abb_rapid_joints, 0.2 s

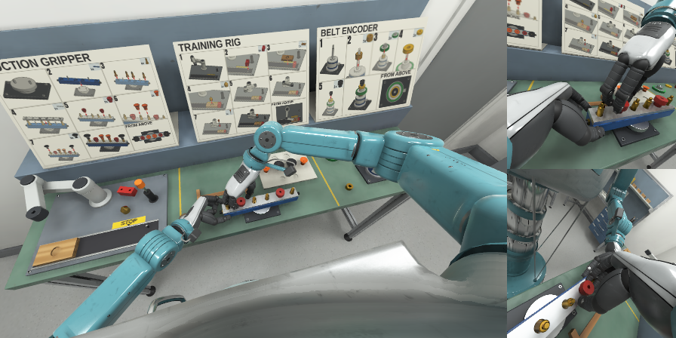R joints 58 31 -78 94 90 -63 -59, 371 -49 85, 1 0 -100, -37 93 -1, 28, tips 15 25 124, 21 70 126, 3 66 124. L joints 5 28 -45 107 17 -27 68, 367 4 45, 0 -79 -62, -100 -1 0, 17, tips 15 -25 124, 14 -69 125, 6 -45 63. Torso joints 419. Base. Head -14 54. Camera 106 -18 616, 56 -14 -81, -25 -97 0
T_ROB_R: MoveAbsJ [58.1,30.6,-77.8,94.1,90.3,-63.5,-59.1], vmax, fine, tool0;
T_ROB_R: g_MoveTo 27.9;
T_ROB_R: Set_thumb [15.2,24.7,124.4];
T_ROB_R: Set_index [21.2,69.7,126.0];
T_ROB_R: Set_middle [3.4,65.5,123.9];
T_ROB_L: MoveAbsJ [4.7,27.9,-45.4,106.6,17.4,-27.0,68.4], vmax, fine, tool0;
T_ROB_L: g_MoveTo 16.7;
T_ROB_L: Set_thumb [15.0,-25.4,123.9];
T_ROB_L: Set_index [14.4,-69.4,125.2];
T_ROB_L: Set_middle [6.4,-44.8,62.7];
Set_torso [419.3];
Set_base [0.0,0.0,0.0];
Set_head [-14.3,54.4];

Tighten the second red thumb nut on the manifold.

T_ROB_R: MoveAbsJ [61.9,21.7,-79.5,81.5,98.6,-79.3,-85.7], vmax, fine, tool0;
T_ROB_R: g_MoveTo 29.9;
T_ROB_R: Set_thumb [15.3,24.5,124.4];
T_ROB_R: Set_index [21.2,68.6,125.8];
T_ROB_R: Set_middle [4.5,70.1,125.6];
T_ROB_L: MoveAbsJ [4.8,28.0,-45.4,106.6,17.5,-27.0,68.4], vmax, fine, tool0;
T_ROB_L: g_MoveTo 1.2;
T_ROB_L: Set_thumb [18.5,-60.5,109.8];
T_ROB_L: Set_index [21.0,-33.1,109.4];
T_ROB_L: Set_middle [6.4,-44.9,62.7];
